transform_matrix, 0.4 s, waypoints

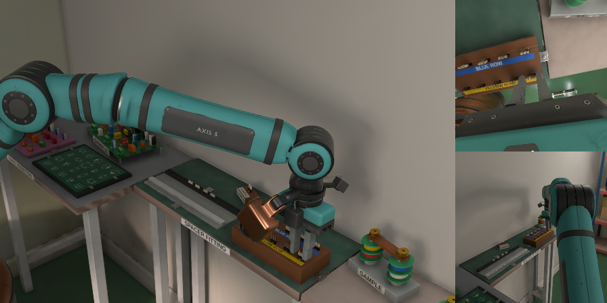R 1038 -94 62, -2 -2 -100, 74 -67 0, 22. Base. Camera 959 -1019 764, -7 88 -46, 100 8 1
matrix: 0.667 0.745 -0.018 1.038 0.744 -0.667 -0.019 -0.094 -0.026 0.000 -1.000 0.062; gripper: 0.022
base: 0.000 0.000 0.000

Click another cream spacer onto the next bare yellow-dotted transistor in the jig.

matrix: 0.667 0.745 -0.017 1.021 0.744 -0.668 -0.020 -0.074 -0.026 0.001 -1.000 0.096
